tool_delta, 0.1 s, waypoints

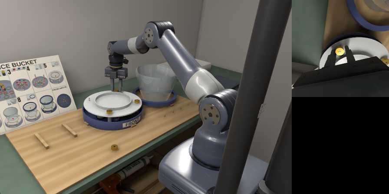R -136 484 1119, 0 100 0, 97 0 -23, 31. Base. Camera 583, 2 42 91, 100 -4 0

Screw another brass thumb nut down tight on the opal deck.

R500500500500500404500 B501499500
